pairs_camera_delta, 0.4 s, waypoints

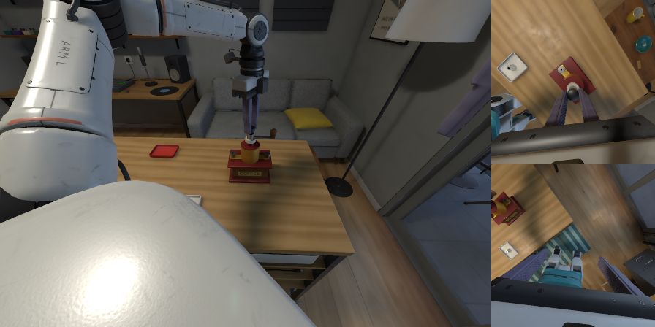R 247 -6 117, 0 74 67, 68 49 -54, 128. L 17 -124 561, 0 74 67, 53 -57 63, 28. Base. Head 47 42. Camera 509, 0 -74 -67

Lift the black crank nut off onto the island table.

R: position x=+0 y=+0 z=+0 | L: position x=+0 y=-3 z=-3 rotation rx=+0.0 ry=-22.1 rz=-20.0 grip=-28 | base forward=+0 left=+0 turn_left=+0.0
